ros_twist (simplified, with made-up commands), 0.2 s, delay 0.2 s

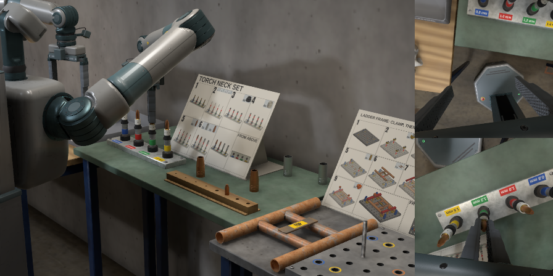R 570 -84 139, 0 0 -100, 72 69 0, 12. L 384 120 241, 0 0 -100, 0 -100 0, 128. Base. Camera -1234 -1517 757, 80 53 -29, 55 -83 -1

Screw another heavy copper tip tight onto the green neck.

right_twist: {linear: {x: 0.000, y: 0.002, z: -0.001}, angular: {x: -0.01, y: -0.01, z: -0.62}}
right_gripper: {position: 0.007}
left_twist: {linear: {x: 0.000, y: 0.000, z: 0.000}, angular: {x: 0.00, y: 0.00, z: 0.00}}
left_gripper: {position: 0.128}
cmd_vel: {linear: {x: 0.000, y: 0.000}, angular: {z: 0.00}}
